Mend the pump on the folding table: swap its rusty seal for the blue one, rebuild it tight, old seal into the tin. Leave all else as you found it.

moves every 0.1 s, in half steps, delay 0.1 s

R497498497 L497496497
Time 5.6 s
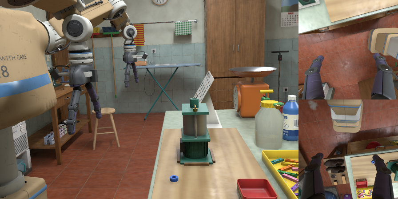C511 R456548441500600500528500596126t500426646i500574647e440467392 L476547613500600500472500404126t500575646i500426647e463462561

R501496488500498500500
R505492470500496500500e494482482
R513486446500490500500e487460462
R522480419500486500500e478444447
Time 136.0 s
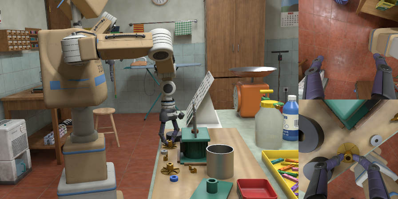C511 R516606563500600500423500437018t500482646i500517647e508503520 L432559767500600500516500401126t500575646i500426647e437467712

R499490498t500497500i500503500
R499478498t500495500i500504500
R499462498t500499500i500501500
R501440494t500493500i500507500
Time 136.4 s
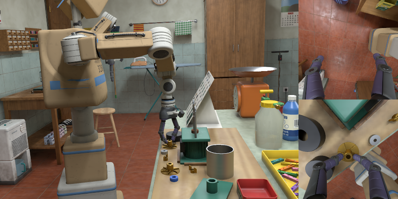C511 R516602563500600500423500437026t500478646i500521647e508500519 L432559767500600500516500401126t500575646i500426647e437467712

R505424487
R512410478
R518404469
R524400463
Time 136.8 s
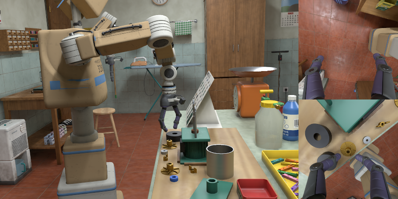C511 R519585559501600500423501437038t500472646i500527647e506488513 L432559766500600500516500401126t500575646i500426647e437467712

R525404459
R527406455e477438468
R530408452
R533410450
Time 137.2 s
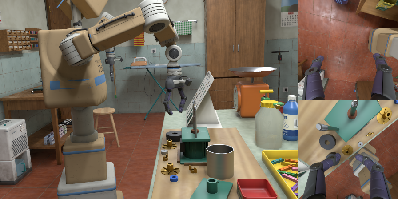C511 R525566550500600500423501437038t500472646i500527647e502475505 L432559766500600500516500401126t500575646i500426647e437467712

R533414448
R540432440
R543460432
R542506436
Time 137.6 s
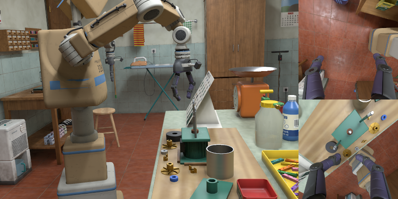C511 R533552539500600500423500437038t500472646i500527647e497469499 L432559767500600500516500401126t500575646i500426647e437467712

R536542445
R524550463
R512534476
R503514486
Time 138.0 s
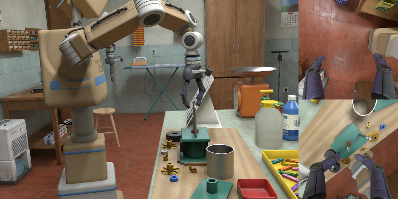C511 R539561531499600500423500437038t500472646i500527647e499474497 L432559766500600500516500401126t500575646i500426647e437467712

hold
hold
R498498500
hold
hold
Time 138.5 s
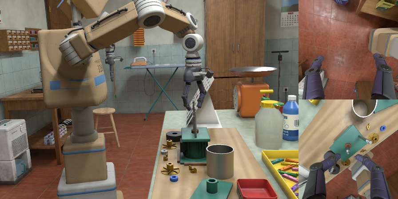C511 R540561530500600500423500437038t500472646i500527647e499475497 L432559766500600500516500401126t500575646i500426647e437467712

hold
R498500500
hold
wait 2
R497510497
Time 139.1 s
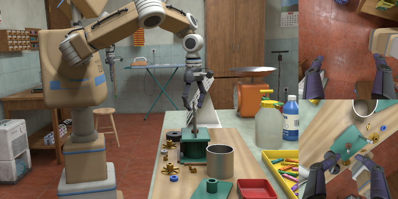C511 R540562530500600500423500437038t500472646i500527647e499475497 L432559766500600500516500401126t500575646i500426647e437467712

R497526497
R497542497
R499550496
R499554496
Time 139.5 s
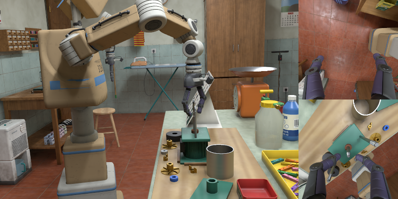C511 R540569530500600500423500437038t500472646i500527647e501479497 L432559766500600500516500401126t500575646i500426647e437467712

R499554498
R499550498
R497546497
R497536497
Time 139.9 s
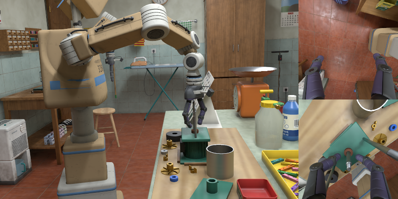C511 R540580530500600500423500437038t500472646i500527647e503486497 L432559766500600500516500401126t500575646i500426647e437467712

R499526498t500505500i500494500
R499514498
Rt500505500i500494500
Rt500505500i500494500
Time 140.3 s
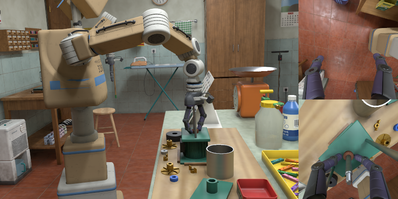C511 R540584530500600500423500437029t500477646i500523647e504488497 L432559767500600500516500401126t500575646i500426647e437467712

Rt500505500i500494500
Rt500505500i500494500
Rt500503499i500495498
Rt500505497i500490496
R499500498t500509496i500485494
R499494498i500486495
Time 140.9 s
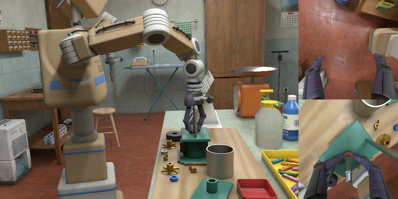C511 R540584530500600500423500437023t500480646i500519646e504488497 L432559766500600500516500401126t500575646i500426647e437467712

R499478498i500487496
R498460500
R496438499
R497422497
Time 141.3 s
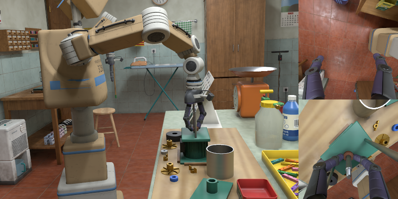C511 R540577530500600500423500437022t500481646i500519646e503484496 L432559766500600500516500401126t500575646i500426647e437467712

R499412498
R497414495
R493418478500496500500
R487426453500492500500
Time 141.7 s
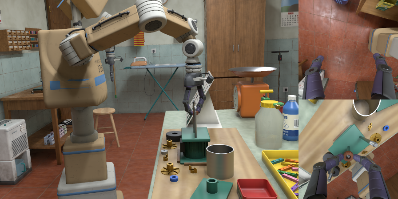C511 R540562530501600500423501437022t500481646i500519646e499475495 L432559767500600500516500401126t500575646i500426647e437467712

R479446425500488502500e463462456
R472468405500484502500e459472442
R471498400500482502500
R472524405500482502500
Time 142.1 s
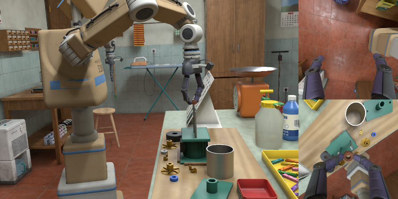C511 R536553514501600500429501429022t500481646i500519646e490469482 L432559766500600500516500401126t500575646i500426647e437467712

R477554418500486500500
R482576430500488500500
R483588436500490500500e494560455
R482588438500490500500e494568457
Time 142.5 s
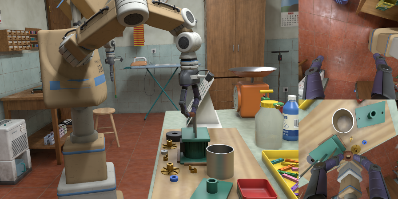C511 R532565498500600501437500423022t500481646i500519646e487478471 L432559766500600500516500401126t500575646i500426647e437467712

R480588438498490500500e492572459
R482588438499488498500e490572465
R482590438500488498500e485566468
R484586440500490498500e482564471
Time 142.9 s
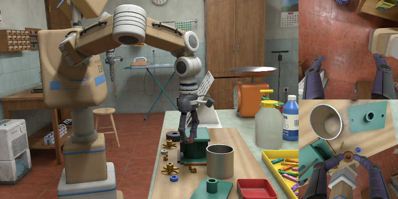C511 R528586484499600500444500417022t500481646i500519646e484492463 L432559766500600500516500401126t500575646i500426647e437467712

R483582442500492498500e485560478
R485574451500492498500
R490564467
R494554482498496500500
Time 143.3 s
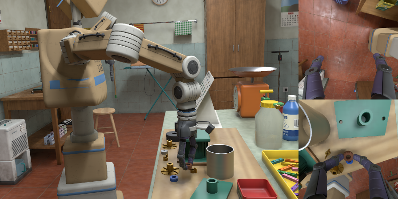C511 R525601475499600501448500415022t500481646i500519646e482502460 L432558766500600500516500401126t500575646i500426647e437467713

R497540495
R498532500500500498500e503528503
R498518500
hold
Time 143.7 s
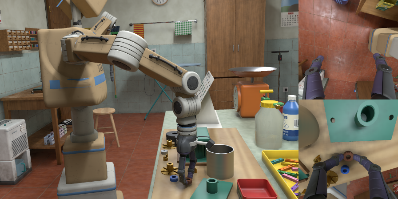C511 R525609474500600500449500414022t500481646i500519646e483507460 L432559766500600500516500401126t500575646i500426647e437467712

hold
R498500500
Rt500506498i500490497
R498498500t500502499i500497499
R498496500t500499500i500501500
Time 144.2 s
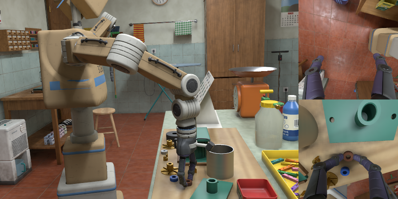C511 R525609474500600500449500414023t500480646i500520646e483507460 L432559766500600500516500401126t500575646i500426647e437467712

Rt500497500i500503500
R498492500t500495500i500505500
R498476500t500493500i500506500
R496462501500502500500t500496500
R485460509500512500500
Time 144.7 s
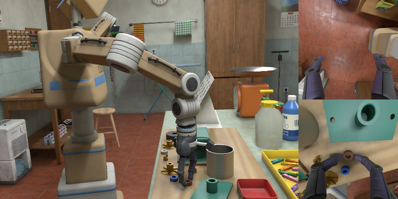C511 R525606474500600500449500414035t500473646i500525647e482505459 L432559766500600500516500401126t500575646i500426647e437467712

R473468518500524500500
R464484528500534500500
R459500531500538502500
R462508528501534502500
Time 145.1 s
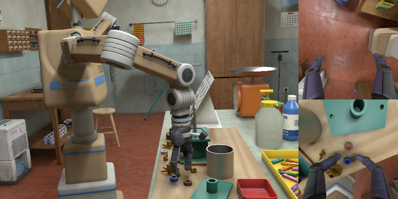C511 R520601478501600500434500425038t500473646i500527647e478504456 L432559766500600500516500401126t500575646i500426647e437467712

R468506521502528500500
R481502512500516500500
R493500504500506500500
hold
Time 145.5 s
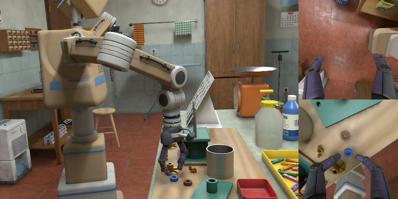C511 R515603482500600500423500437038t500473646i500527647e477505456 L432559766500600500516500401126t500575646i500426647e437467712

hold
R499512498
R499524498
R498530500
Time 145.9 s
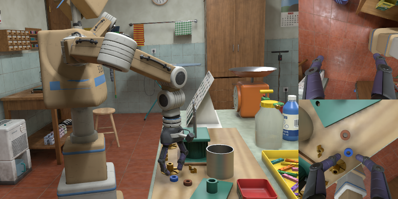C511 R515605482500600500422500437038t500473646i500527647e478506456 L432559766500600500516500401126t500575646i500426647e437467712

R498526500t500504500i500495500
R499514498
R499504498t500504500i500495500
R500500500t500504500i500495500
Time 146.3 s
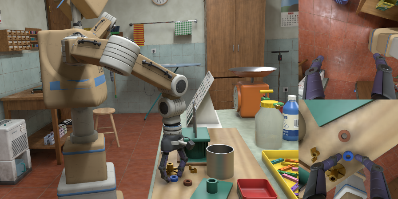C511 R515609482500600500423500437031t500476646i500524647e479508457 L432559766500600500516500401126t500575646i500426647e437467712

Rt500504500i500495500
Rt500504500i500495500
Rt500499500i500498500
Rt500502499i500495498
R500498500t500506498i500490497
R499494498t500509497i500487496
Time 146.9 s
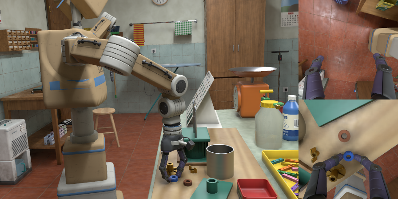C511 R515609482500600500423500437023t500480646i500520646e479508457 L432559766500600500516500401126t500575646i500426647e437467712

R499480498
R498462500
R502442509
R509424521
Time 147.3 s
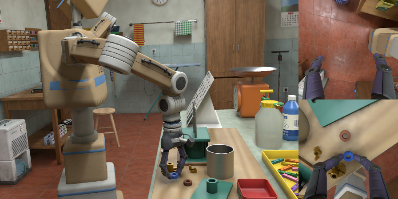C511 R515604482500600500423500437022t500480645i500519646e477506456 L432559766500600500516500401126t500575646i500426647e437467712

R518412535e519460515
R522408545e528450521
R523410547e533438533
R522408546e530434536
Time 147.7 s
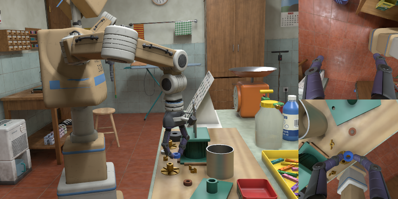C511 R519587490501600500423501437022t500480645i500519646e481496459 L432559766500600500516500401126t500575646i500426647e437467713

R522406546e529430542
R523406547e526430545
R523410547e523428551
R526414552e521426559
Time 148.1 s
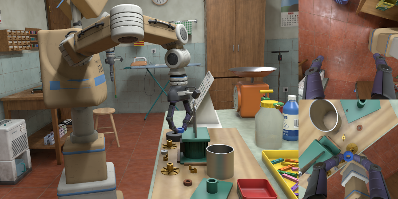C511 R524568500501600500423500437022t500480645i500519646e486481467 L432559766500600500516500401126t500575646i500426647e437467712

R531420559e525434568
R535434568e527444577
R537464575e534462587
R540494580e540484588
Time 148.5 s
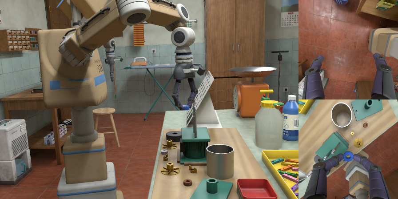C511 R531553513500600500423500437022t500480645i500519646e491469482 L432559766500600500516500401126t500575646i500426647e437467712

R538526573
R530546561
R521544542
R512530526
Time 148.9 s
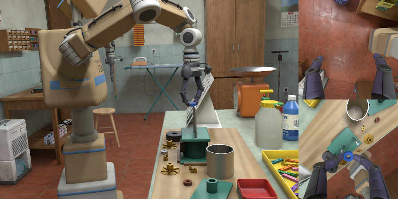C511 R538559528499600500423499437022t500480645i500519646e498473495 L432559767500600500516500401126t500575646i500426647e437467712

R505514512
hold
hold
hold
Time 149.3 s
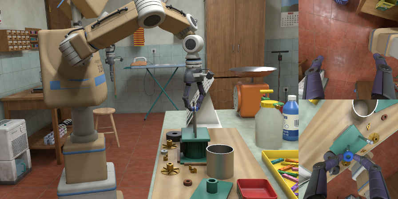C511 R540562530500600500423500437022t500480645i500519646e499474497 L432559766500600500516500401126t500575646i500426647e437467712

hold
hold
R497496495
hold
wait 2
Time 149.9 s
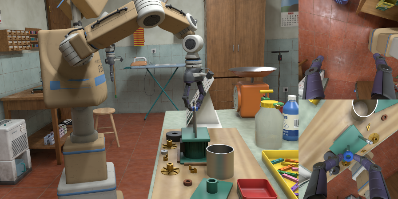C511 R540562530500600500423500437022t500480645i500519646e499474496 L432559766500600500516500401126t500575646i500426647e437467712

R499506498
R499514498
R499520498
R499522498
R499530496
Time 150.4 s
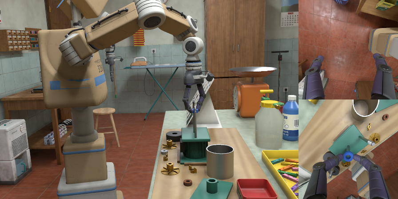C511 R540565530500600500423500437022t500480645i500519646e500477497 L432559766500600500516500401126t500575646i500426647e437467712

R497540497
R497550497
R497554497
R499552498
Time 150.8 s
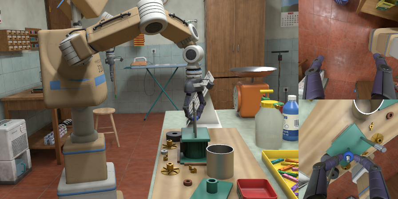C511 R540575530500600500423500437022t500480645i500519646e502483497 L432559766500600500516500401126t500575646i500426647e437467712

R499544498e512540503
R499536498e509538498
R499524498e506528499
R497512497
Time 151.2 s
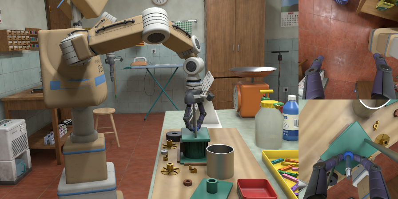C511 R540584530500600500423500437022t500480645i500519646e504489496 L432559766500600500516500401126t500575646i500426647e437467712

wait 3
Rt500506498i500492498
R499498498t500502499i500497499
R499496498t500499500i500501500
R499492498t500497500i500503500
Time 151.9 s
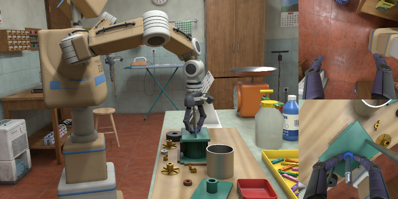C511 R540584530500600500423500437023t500480645i500520646e504490496 L432559766500600500516500401126t500575646i500426647e437467712

R497478497t500495500i500505500
R496460499t500498500i500502500
R493434502t500498500i500503500
R492416508
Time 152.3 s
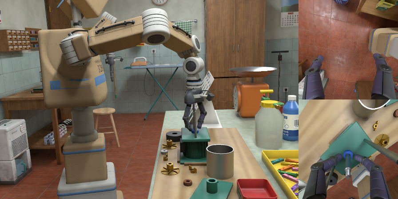C511 R540579530500600500423500437031t500476646i500523646e503485495 L432559766500600500516500401126t500575646i500426647e437467712

R486402513t500498500
R483394520e481434520
R474400531e476428529
R465416541e477436536
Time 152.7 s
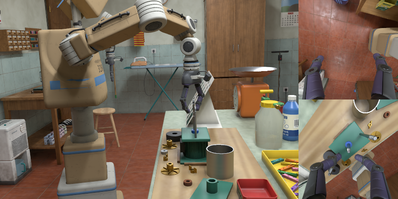C511 R537559534501600500423501437035t500474646i500525646e498472497 L432559766500600500516500401126t500575646i500426647e437467712

R459470550e491468535
R455526557e510504533
R458570555e525532533
R461584550e532552530
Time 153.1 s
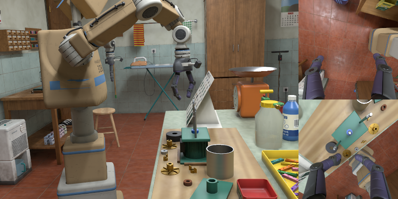C511 R529557545500600500423500437035t500474646i500525646e499470503 L431559767500600500516500401126t500575646i500426647e437467712

R462590546
R462592546
R465594543
R468596537
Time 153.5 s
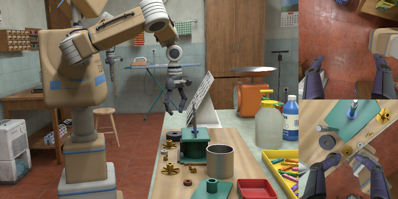C511 R521578556500600500423499437035t500474646i500525646e505483511 L432559766500600500516500401126t500575646i500426647e437467712

R476594529
R480588524
R484564517
R487542509
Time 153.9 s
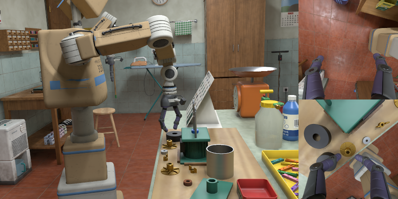C511 R517595561499600500423499437035t500474646i500525646e507496518 L432559767500600500516500401126t500575646i500426647e437467712

R493520502
hold
hold
hold
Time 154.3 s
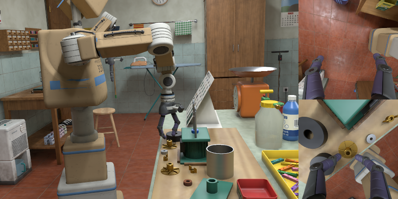C511 R516599562500600500423500437035t500474646i500525646e508498519 L432559766500600500516500401126t500575646i500426647e437467712

R500512498
R500526498t500504500i500496500
R499534498
R499530498t500504500
R497518497t500504500i500496500
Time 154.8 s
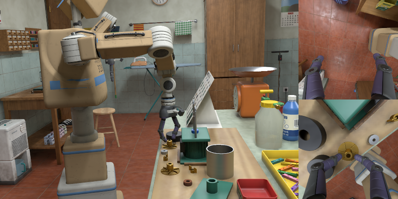C511 R516605563500600500423500437028t500477646i500522646e508502520 L432559767500600500516500401126t500575646i500426647e437467712

Rt500504501i500496501
Rt500504501i500496501
Rt500504500i500495500
Rt500500499i500497500
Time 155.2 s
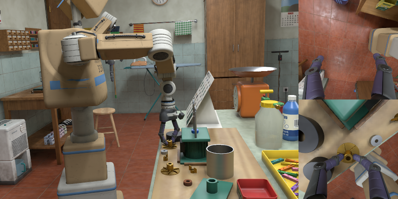C511 R516606563500600500423500437020t500481647i500518647e508503520 L432559767500600500516500401126t500575646i500426647e437467712

R499496498t500506498i500492497
R499490498t500511496i500485494
R498476500t500515494i500480491
R499460498t500514495
R504436493
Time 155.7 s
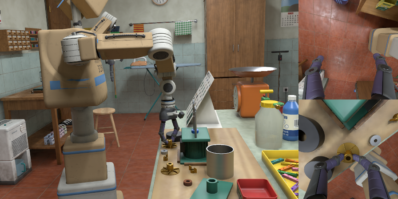C511 R516603563500600500423500437018t500483646i500517647e508500519 L432559766500600500516500401126t500575646i500426647e437467712

R508416483e494438482
R514400475i500480492e490428473
R518396469e485426468
R523394464
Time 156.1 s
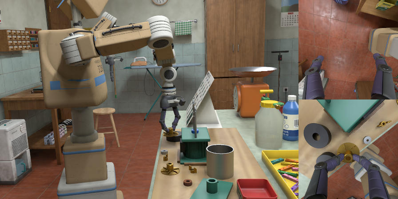C511 R519587559501600500423501437018t500483646i500517647e506487513 L432559766500600500516500401126t500575646i500426647e437467712

R527394459
R527398457
R527400457
R529402456
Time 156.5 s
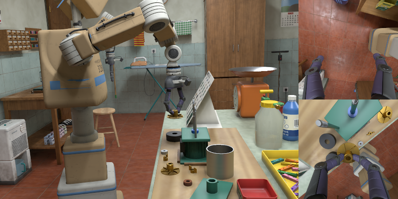C511 R524566552500600501423501437018t500483646i500517647e501474504 L432559766500600500516500401126t500575646i500426647e437467712

R530406452
R540430440
R549462428
R548510429
